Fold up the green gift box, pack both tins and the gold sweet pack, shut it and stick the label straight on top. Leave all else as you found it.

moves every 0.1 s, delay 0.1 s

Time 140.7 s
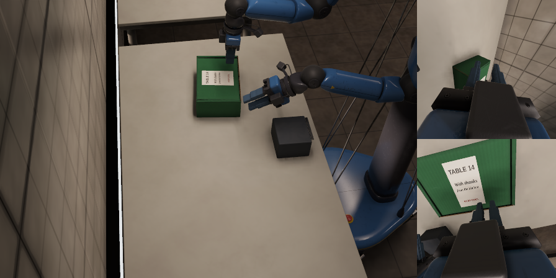C549 R519818628491600500500500600030e598780651 L531816564413550500450413500043e661792557

R499495552500500508540 L500500500500500500537
R499496552500500508535
R499496550500500508500 L500500500
R499496541501500507500
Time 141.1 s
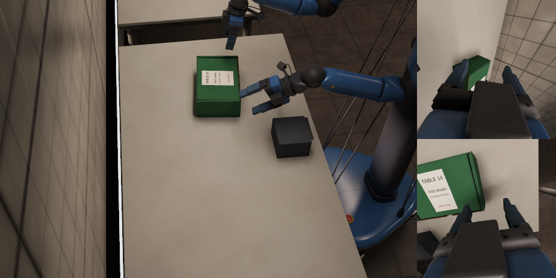C549 R518816651479598499500501600080e606785660 L531816564413550500450413500080e661792557

R500497531501500505500
R500499516
hold
R499500500
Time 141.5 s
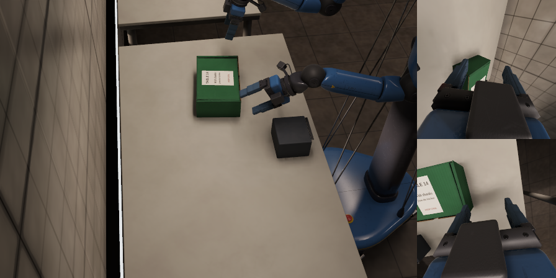C549 R518816660474597500499500600080e609786663 L531815564413550500450413500080e661792557

hold
hold
hold
hold
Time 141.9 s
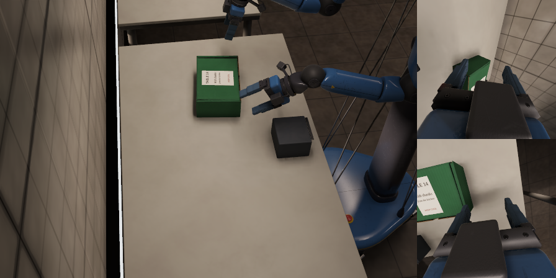C549 R518816660474597500500500600080e609786663 L531816564413550500450413500080e661792557

hold
hold
hold
hold
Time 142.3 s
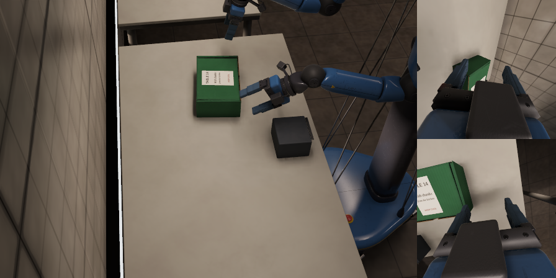C549 R518816660474597500500500600080e609786663 L531816564413550500450413500080e661792557

hold
hold
hold
hold
